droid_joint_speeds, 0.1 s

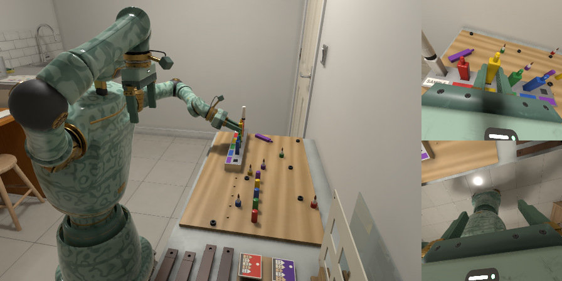R joints 157 39 -87 106 -96 141 -158, 377 -164 341, 0 0 -100, 0 -100 0, 110. L joints 96 75 -86 134 39 -70 -81, 597 304 109, 91 -1 -42, -1 -100 0, 21. Torso joints 160. Base. Camera 694 -823 590, -18 88 -43, 98 19 -1

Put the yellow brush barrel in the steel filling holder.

[0.00, 0.00, 0.00, 0.00, 0.00, 0.00, 0.00, 0.00, -0.16, -0.05, -0.06, -0.06, -0.27, 0.06, 0.11, 0.83, 0.000, 0.000, 0.000, 0.00]
